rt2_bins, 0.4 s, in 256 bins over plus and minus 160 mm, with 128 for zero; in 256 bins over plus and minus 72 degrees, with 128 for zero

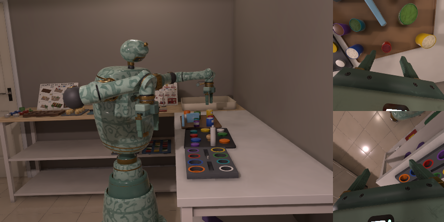R 416 -346 190, 0 0 -100, -1 100 0, 110. L 287 649 149, -1 0 -100, 0 100 0, 68. Base. Camera 1074 -1289 490, -51 84 -19, 86 51 -4

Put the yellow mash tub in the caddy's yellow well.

0 128 128 128 128 128 128 0 100 196 117 128 128 128 98 128 128 128
